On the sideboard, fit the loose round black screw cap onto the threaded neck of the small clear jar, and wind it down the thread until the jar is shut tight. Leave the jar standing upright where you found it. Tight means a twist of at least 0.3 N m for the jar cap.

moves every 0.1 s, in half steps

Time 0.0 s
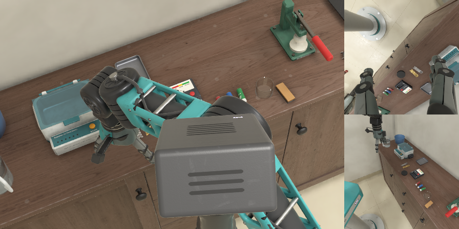C558 R453749386499600500408499539106t500436622i519562623m500562623r481562623

hold
R506506510500496500500t500503500i500496500m500496500r500496500
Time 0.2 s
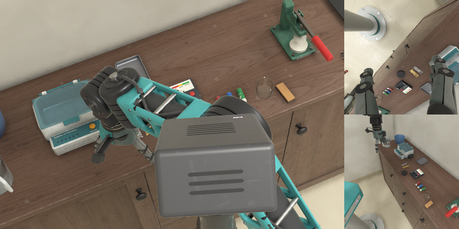C558 R453749387499600500408499539106t500436622i519562623m500562623r481562623

R515516529500488500500t500507500i500493500m500493500r500493500
R526528551500478500500t500510500i500490500m500490500r500490500
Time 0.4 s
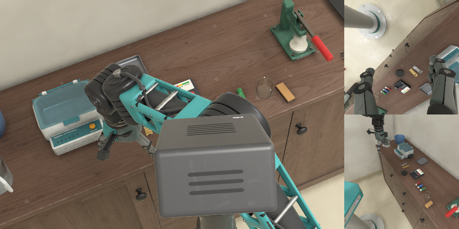C558 R455751391499600500406499534102t500441622i519557624m500557624r481557624

R537540570500470500500t500511499i500490499m500490499r500490499
R543550578500466500500t500510499i500489499m500489499r500489499
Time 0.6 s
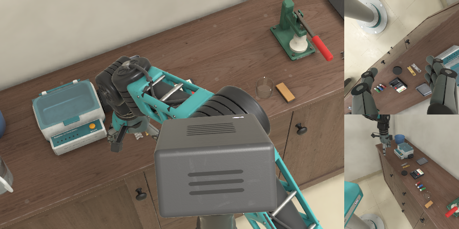C558 R460756399500600500402500522089t500447622i519551623m500551623r481551623

R543556580500466502500t500508500i500489500m500489500r500489500
R541560578500466502500t500506500i500495500m500495500r500495500
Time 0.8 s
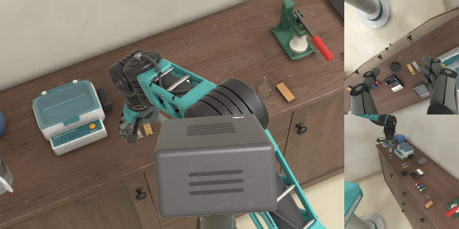C558 R464762407499600500400499510078t500451622i519544623m500544623r481544623

R539564574500464500500t500505500i500495500m500495500r500495500
R535570567500464500500t500506500
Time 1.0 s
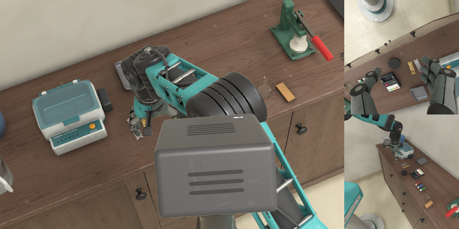C558 R468769415499600499400499496074t500454622i519543623m500543623r481543623

R534576563502464502500t500500501i500496500m500496500r500496500
R530582557502466502500t500513500i500490500m500490500r500490500
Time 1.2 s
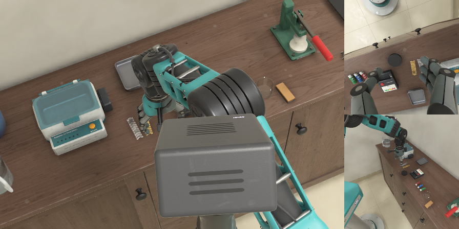C558 R472778421498600500401498483071t500455623i519541623m500541623r481541623

R526588551500466500500t500500499i500499500m500499500r500499500
R521584539500468500500t500503499
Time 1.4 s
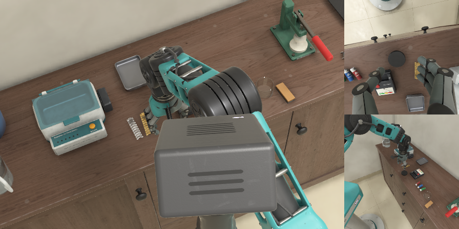C558 R474787427499600499404498471063t500459622i519537623m500537623r481537623

R515572527502474500500
R507554514502480500500
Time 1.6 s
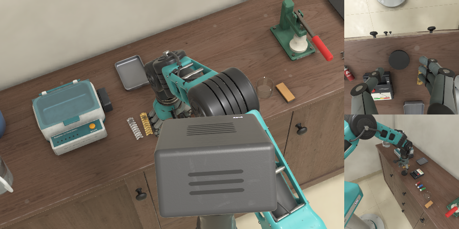C558 R475794429499600499407499462066t500458622i519539623m500539623r481539623

R504538508500486500500
R502522504
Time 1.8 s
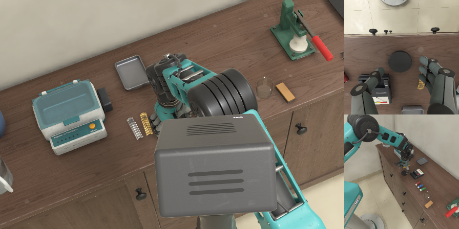C558 R476798430499600499409498458066t500459622i519540623m500540623r481540623

R502508502500498500500
hold
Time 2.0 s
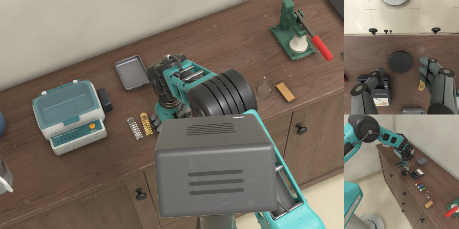C558 R476798430499600499409498458066t500459622i519540623m500540623r481540623

hold
hold
R500508500
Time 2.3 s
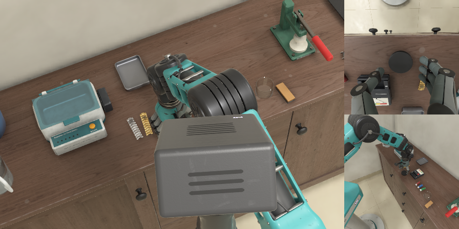C558 R476798430499600499409499458066t500459622i519540623m500540623r481540623

R504520500
R504528500
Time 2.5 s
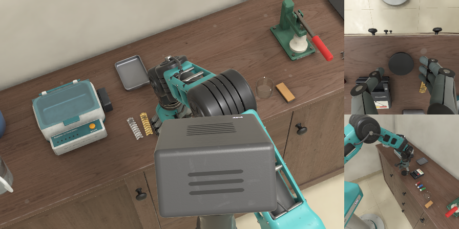C558 R476801430499600499409499458066t500459622i519540623m500540623r481540623

R502526500
R500522500
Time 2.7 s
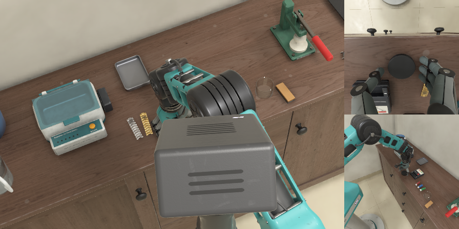C558 R476803430499600499409499458066t500459622i519540623m500540623r481540623

R500516500
R500512500
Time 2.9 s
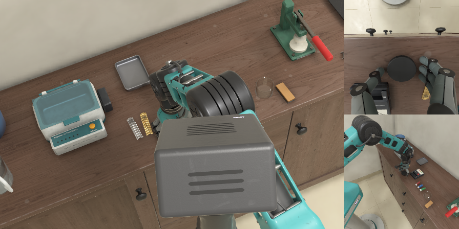C558 R476805430499600499409499458066t500459622i519540623m500540623r481540623

R500508500i500499500m500499500r500499500
Rt500503500i500496500m500496500r500496500
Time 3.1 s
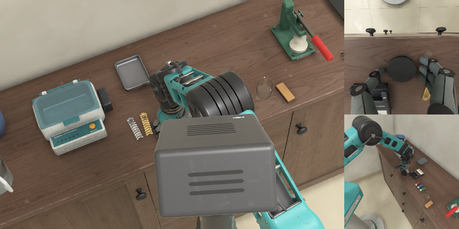C558 R476805430499600499409499458066t500459622i519540623m500540623r481540623

Rt500507500i500492500m500492500r500492500
R500502500t500510500i500494500m500490500r500489500
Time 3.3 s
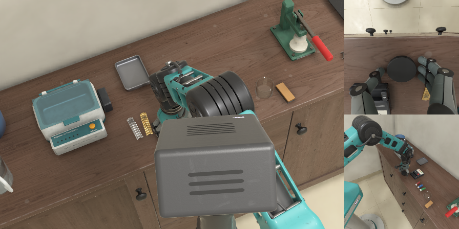C558 R476805430499600499409499458061t500460622i519535623m500536623r481537623

Rt500511500i500495500m500495500r500495500
Ri500495500m500495500r500495500
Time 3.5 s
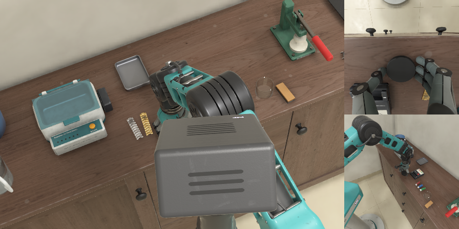C558 R477805430499600499409499458055t500463622i519533623m500533623r481532623

Rt500501500i500499500m500499500r500500501
Rt500503500i500498500m500496500r500498500
Rt500507500i500497500m500493500r500497500
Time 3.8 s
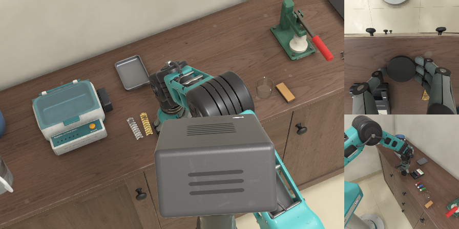C558 R476805430499600499409499458055t500463622i519531623m500533623r481531623

R500502500t500508499
Rt500510499i500496500m500492500r500495500
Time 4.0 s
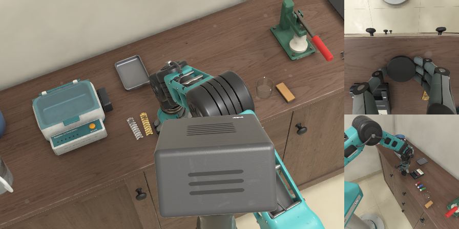C558 R477805430499600499409499458054t500464622i519529623m500533623r481530623

Rt500510499i500496500m500491499
Rt500510499m500490499r500495500
hold
